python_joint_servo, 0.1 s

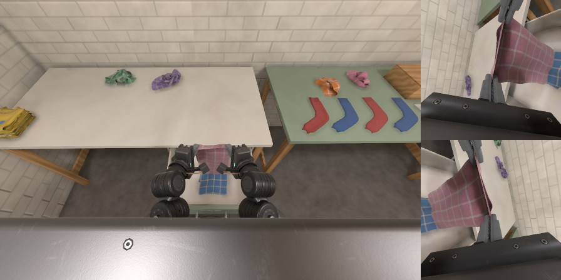R joints 2 14 -62 134 64 -54 -109, 429 -71 989, 84 30 -45, 48 0 88, 2. L joints -1 8 -58 133 62 -53 -114, 429 59 989, 84 -29 -46, -48 0 -88, 2. Torso joints 845. Base. Head 0 57. Camera 120 0 1527, 54 0 -84, 0 -100 0
right.servo_j([0.038, 0.242, -1.086, 2.342, 1.121, -0.935, -1.897])
right.gripper.move(0.002)
left.servo_j([-0.021, 0.146, -1.014, 2.320, 1.088, -0.922, -1.985])
left.gripper.move(0.002)
torso.move(0.845)
base.move(0.000, 0.000, 0.000)
head.move(0.002, 0.999)

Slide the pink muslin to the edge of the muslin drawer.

right.servo_j([0.087, 0.221, -1.070, 2.309, 1.105, -0.957, -1.880])
right.gripper.move(0.000)
left.servo_j([0.017, 0.134, -0.981, 2.307, 1.091, -0.944, -1.995])
left.gripper.move(0.001)
